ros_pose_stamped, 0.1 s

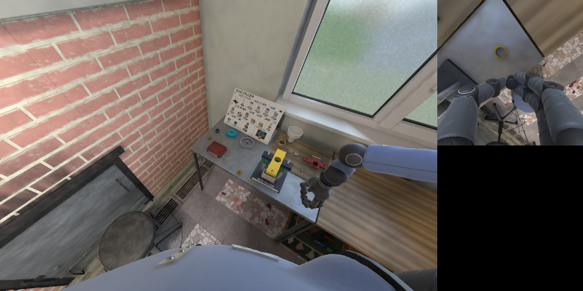R 439 -450 882, 0 0 -100, -97 -23 -1, 11, tips 0 -18 176, 15 16 178, -15 16 178. Base. Head 2 50. Camera 130 -8 1671, 64 3 -77, 4 -100 -1
pose: {position: {x: 0.4386, y: -0.4497, z: 0.8825}, orientation: {x: -0.783, y: 0.622, z: 0.000, w: 0.003}}
gripper: {position: 0.0115}
thumb: {thumb_x: 0.0000, thumb_y: -0.0179, thumb_z: 0.1761}
index: {index_x: 0.0152, index_y: 0.0163, index_z: 0.1782}
middle: {middle_x: -0.0152, middle_y: 0.0159, middle_z: 0.1782}
base: {forward: 0.0000, left: 0.0000, turn_left: 0.000}
head: {pan: 0.036, tilt: 0.873}

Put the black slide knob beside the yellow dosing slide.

pose: {position: {x: 0.4585, y: -0.4170, z: 0.9230}, orientation: {x: -0.741, y: 0.672, z: 0.003, w: 0.000}}
gripper: {position: 0.0000}
thumb: {thumb_x: 0.0000, thumb_y: -0.0054, thumb_z: 0.1712}
index: {index_x: 0.0152, index_y: 0.0055, index_z: 0.1742}
middle: {middle_x: -0.0152, middle_y: 0.0051, middle_z: 0.1742}
base: {forward: 0.0000, left: 0.0000, turn_left: -0.001}
